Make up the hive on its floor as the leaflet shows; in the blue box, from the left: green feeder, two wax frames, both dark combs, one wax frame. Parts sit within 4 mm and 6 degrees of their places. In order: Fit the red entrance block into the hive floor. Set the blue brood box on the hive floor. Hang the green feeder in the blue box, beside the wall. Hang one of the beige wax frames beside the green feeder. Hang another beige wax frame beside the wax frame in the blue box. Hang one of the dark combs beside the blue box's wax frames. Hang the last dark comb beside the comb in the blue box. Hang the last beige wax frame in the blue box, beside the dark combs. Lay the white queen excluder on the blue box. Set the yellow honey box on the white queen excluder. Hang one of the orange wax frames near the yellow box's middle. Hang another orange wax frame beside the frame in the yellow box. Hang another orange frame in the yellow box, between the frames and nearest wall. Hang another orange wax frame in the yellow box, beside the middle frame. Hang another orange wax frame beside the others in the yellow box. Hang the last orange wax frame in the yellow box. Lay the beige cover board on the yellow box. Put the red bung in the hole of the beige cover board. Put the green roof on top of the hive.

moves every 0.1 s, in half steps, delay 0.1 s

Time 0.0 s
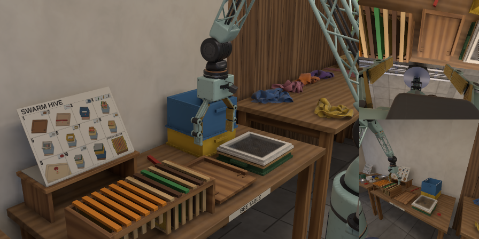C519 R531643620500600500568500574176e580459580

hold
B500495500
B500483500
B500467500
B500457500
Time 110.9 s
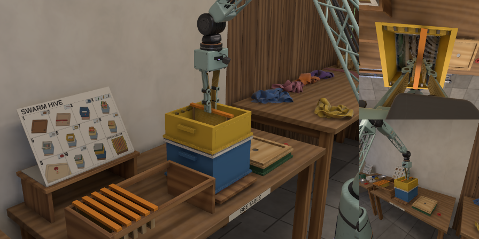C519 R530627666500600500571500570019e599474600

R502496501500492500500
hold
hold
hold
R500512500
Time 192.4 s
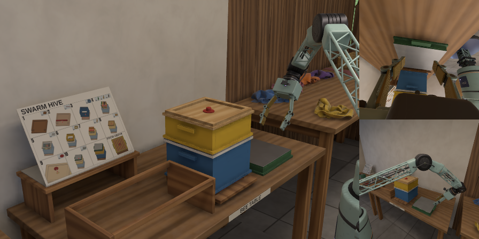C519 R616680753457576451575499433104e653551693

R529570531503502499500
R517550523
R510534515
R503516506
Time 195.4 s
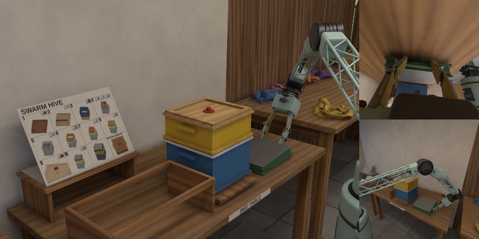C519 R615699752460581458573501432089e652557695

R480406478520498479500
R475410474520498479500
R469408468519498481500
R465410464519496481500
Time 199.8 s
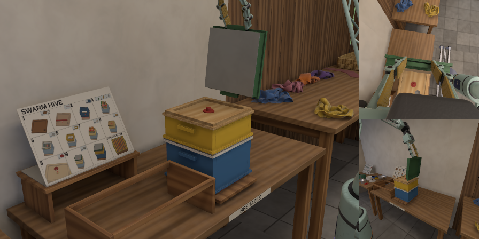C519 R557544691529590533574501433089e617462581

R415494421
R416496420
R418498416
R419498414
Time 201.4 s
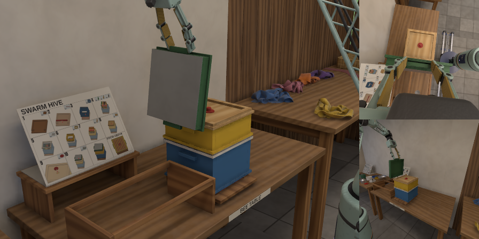C519 R500557633527592530574500433089e589469568

R583506591480502521500
R576516583483502520500
R570522577481500519500
R570530577479500518500
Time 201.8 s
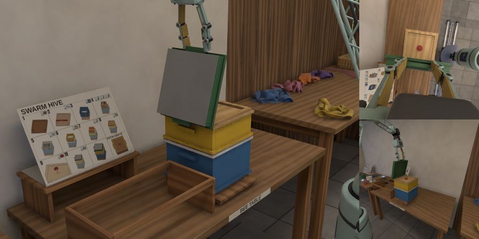C519 R516559650513598514574500433089e604464576

R570538577479500518500
R567550574481502519500
R567558571481502519500
R561568568482502518500
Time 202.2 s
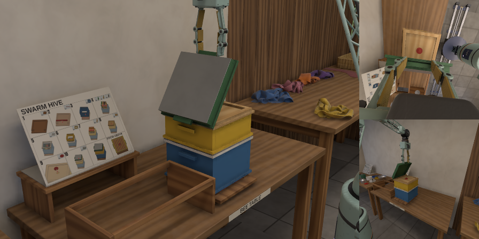C519 R530568665498600497574500433089e614464586

R559576565482500518500
R554584560482500518500
R551590554480502517500
R543594547480502517500
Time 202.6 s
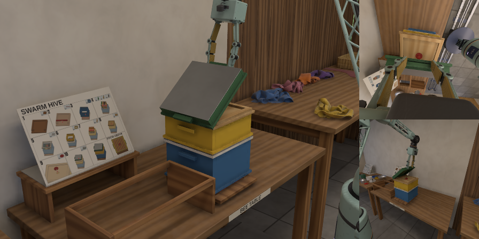C519 R540581677485597483574500433089e619467600

R538600540480500517500
R531592532484500514500
R525582525487500511500
R517558516492502507500
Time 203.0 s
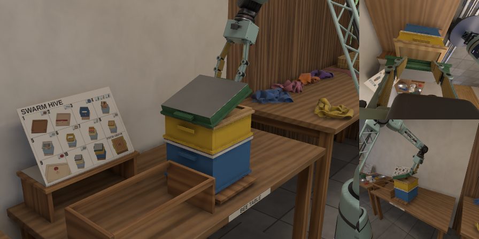C519 R549601686471590468574500433089e620476619

R511538510496502503500
R504518505500500500500
R504508502
R502500501
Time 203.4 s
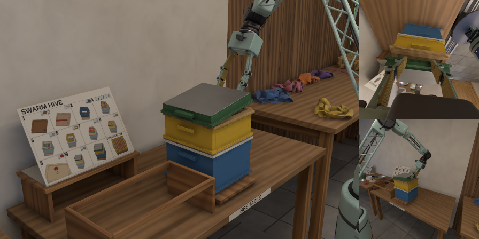C519 R552613690465586462574500433089e621481627

hold
hold
R506506505
R513514514
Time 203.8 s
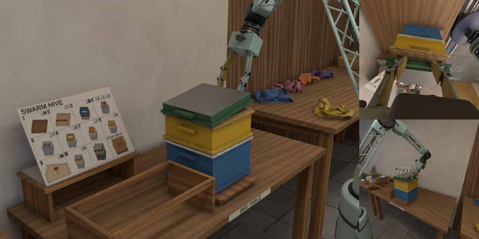C519 R552613690466586463574500433089e621480627

R518522518
R515522515
R508524506
R503524504502500496500
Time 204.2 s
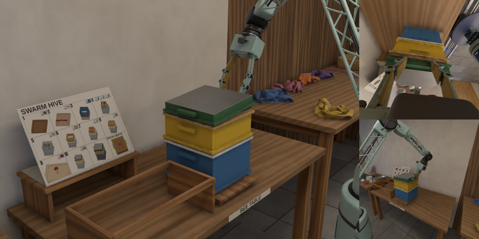C519 R555616692465586462574500433089e622483631

R500518500
R497510496
R496504495
hold
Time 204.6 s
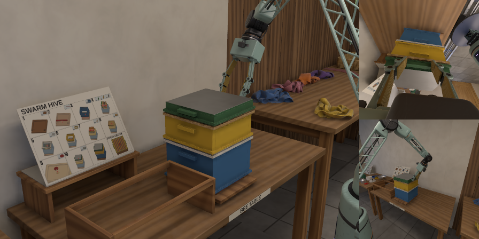C519 R555620693466586463574500433089e621484632

R498500499
hold
R500500500500500500517
hold
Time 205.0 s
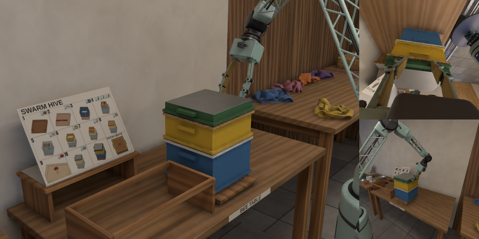C519 R555621692466587463574500433089e620483632

hold
hold
hold
R504488502
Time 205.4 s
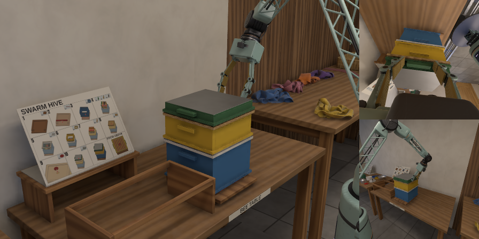C519 R555621692466587463574500433106e620483632

R508472506
R513446514
R518428521
R521422525
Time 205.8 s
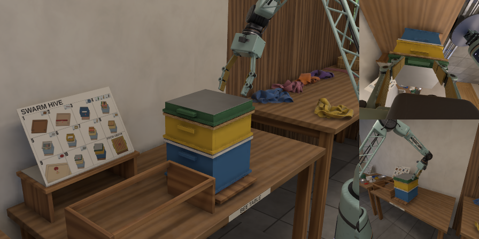C519 R556613694466587463574500433106e622482630

R520428522
R514446516
R509464509
R504482505
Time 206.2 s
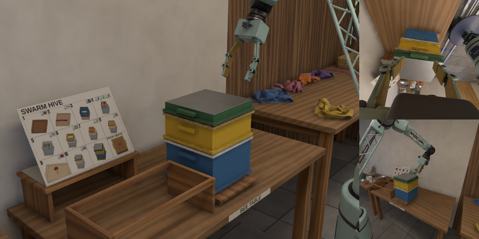C519 R560600698466587464574500433106e626479627

hold
hold
hold
hold
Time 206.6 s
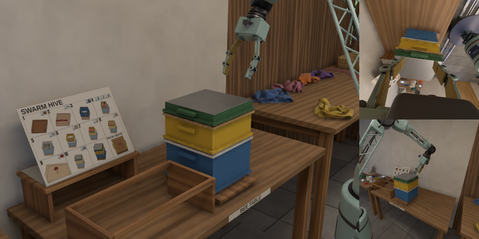C519 R560598699466587463574500433106e626479627

hold
hold
hold
hold
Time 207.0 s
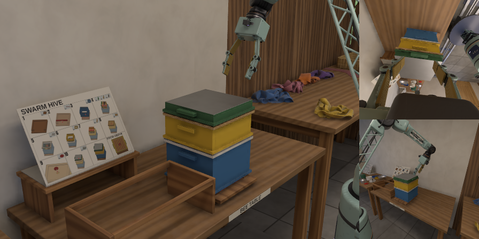C519 R560598699466587463574500433106e626479627

hold
hold
hold
hold
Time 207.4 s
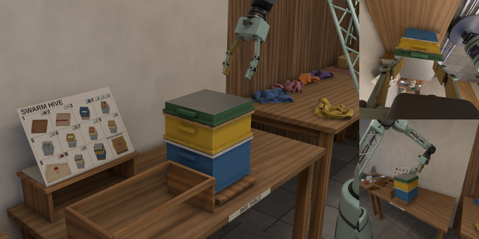C519 R560598699466587463574500433106e626479627

done
